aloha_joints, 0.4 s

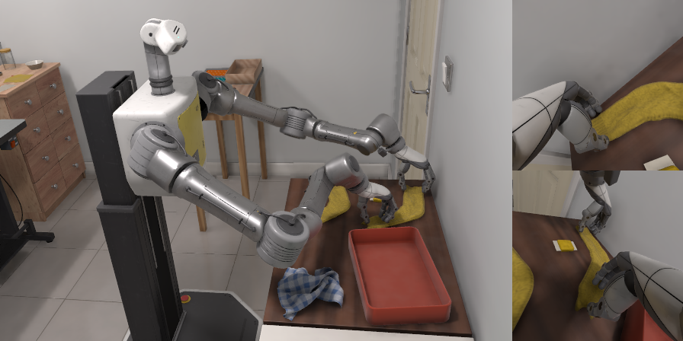R joints 59 33 -70 104 32 -68 62, 657 13 809, 2 1 -100, 91 42 3, 35, tips 14 25 134, 25 77 136, 6 76 136, -11 77 131. L joints 50 34 -44 82 34 -67 41, 795 194 810, 2 0 -100, -99 12 -2, 47, tips 13 -19 134, 25 -82 135, 6 -83 135, -11 -83 131. Torso joints 652. Base. Camera 553 -1283 1681, -17 86 -47, 99 15 -8
[0.873, 0.594, -0.774, 1.434, 0.586, -1.176, 0.715, 0.46, 0.013, -0.019, 0.134, 0.025, -0.082, 0.135, 0.006, -0.083, 0.135, -0.011, -0.083, 0.131, 1.031, 0.570, -1.229, 1.820, 0.559, -1.194, 1.084, 0.34, 0.014, 0.025, 0.134, 0.025, 0.077, 0.136, 0.006, 0.076, 0.136, -0.011, 0.077, 0.131, 0.652, 0.000, 0.000, 0.000]

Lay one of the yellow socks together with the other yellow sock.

[0.857, 0.577, -0.784, 1.399, 0.567, -1.137, 0.711, 0.46, 0.014, -0.019, 0.134, 0.025, -0.083, 0.136, 0.006, -0.083, 0.135, -0.011, -0.083, 0.131, 1.014, 0.562, -1.255, 1.791, 0.532, -1.156, 1.092, 0.34, 0.014, 0.025, 0.134, 0.025, 0.077, 0.136, 0.006, 0.076, 0.136, -0.011, 0.077, 0.131, 0.650, 0.000, 0.000, 0.000]
